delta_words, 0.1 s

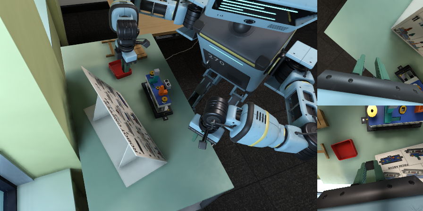R -86 709 708, -7 100 6, 49 8 -87, 21. L 224 745 373, 0 100 1, -82 0 57, 29. Base. Camera 874, 7 81 58, 100 -9 0

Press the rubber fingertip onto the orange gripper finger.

R right 32 up 8 near 17 tipaway 3 ccw 19 tipright 1 close 10 L right 0 B500500500
